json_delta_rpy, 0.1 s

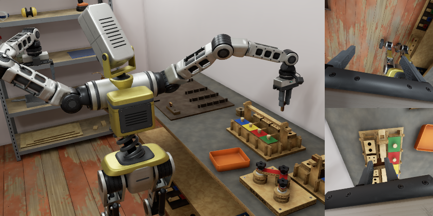R -220 -663 1087, 0 0 -100, -13 99 0, 27. L 320 315 1220, 0 0 -100, 0 -100 0, 110. Base. Camera -1306 351 1713, 85 -34 -41, -39 -92 -6

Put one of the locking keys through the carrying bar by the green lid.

{"right": {"position": {"x": -14.4, "y": 3.5, "z": -11.0}, "rotation": {"roll": 0.0, "pitch": 0.0, "yaw": -2.0}, "grip": 0.00}}
